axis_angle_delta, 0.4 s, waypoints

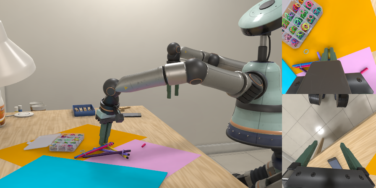R 453 29 124, 0 0 -100, 0 100 0, 80. L 494 564 21, 29 -14 -95, -38 -92 1, 7. Camera -229 1531 417, 49 -85 -17, -87 -50 0

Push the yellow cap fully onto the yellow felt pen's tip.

left rotation: -0.18 0.94 -0.29 0.1; gripper: 2.2
